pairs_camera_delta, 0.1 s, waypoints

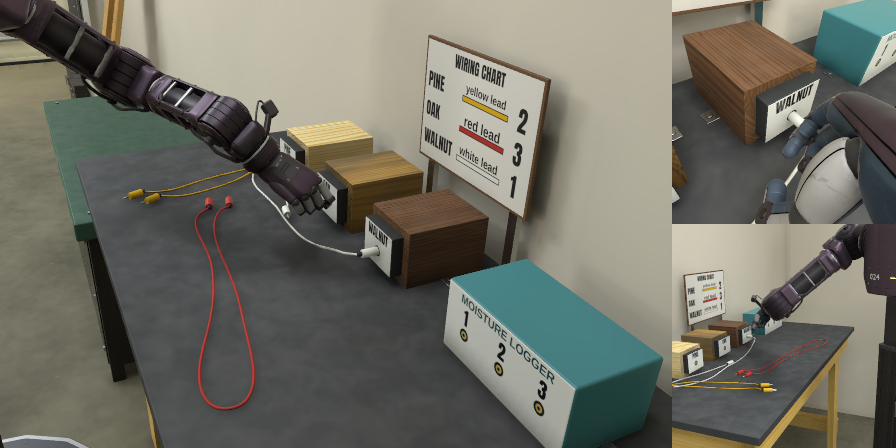R -35 -34 1105, 27 55 79, 79 34 -50, 11, tips 14 22 90, 15 56 91, 5 36 62, -8 34 55, -18 33 50. Base. Camera 586, 2 -89 -46

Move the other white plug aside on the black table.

position x=-21 y=-14 z=+34 rotation rx=+0.2 ry=-11.3 rz=-8.7 grip=+2 thumb thumb_x=+0 thumb_y=-2 thumb_z=+0 index index_x=-1 index_y=+2 index_z=+1 middle middle_x=-1 middle_y=+0 middle_z=+1 ring ring_x=+1 ring_y=+0 ring_z=+1 little little_x=+0 little_y=+0 little_z=+1 | base forward=+0 left=+0 turn_left=+0.0
